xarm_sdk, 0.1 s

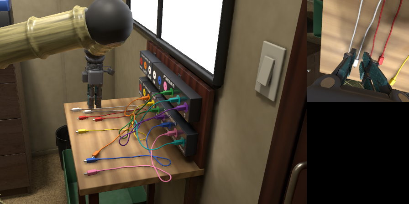R 611 -170 806, -4 2 -100, -39 -92 0, 21. Camera -18 -1250 1366, 60 69 -41, 76 -65 4
arm.set_servo_cartesian([611.3, -170.1, 806.3, -179.9, 2.4, -22.6])
arm.set_gripper_position(159)

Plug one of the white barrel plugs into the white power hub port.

arm.set_servo_cartesian([610.3, -170.7, 797.9, -180.3, 2.5, -23.2])
arm.set_gripper_position(147)
